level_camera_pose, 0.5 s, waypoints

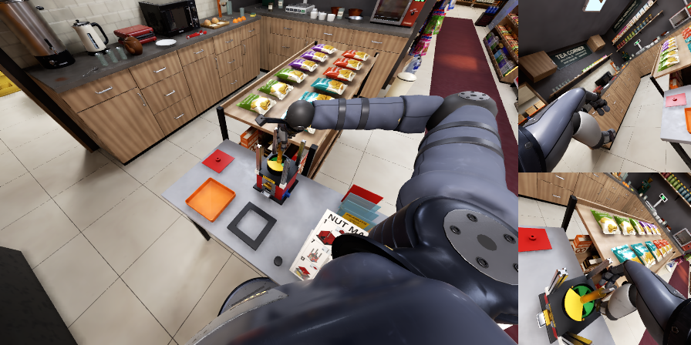R 87 454 492, 0 100 0, -4 0 100, 28, tips 15 25 124, 24 68 125, 7 68 125, -10 40 66, -21 39 59. L -514 262 125, -1 82 57, 2 57 -82, 35, tips 15 -22 124, 24 -71 125, 7 -71 125, -10 -40 66, -22 -39 59. Base. Head -27 52. Camera 736, 0 79 61, 100 0 0
R522614373500600500496500600028t500500500i500500500m500500500r500500500l500500500 L371566281499582557502557418035t500500500i500500500m500500500r500500500l500500500 B500500500 E500500

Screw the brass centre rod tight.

R522614373500600500496500600010t500507500i500493500m500492500r500500499 L371566281499582557502557418034i500501500l501500500
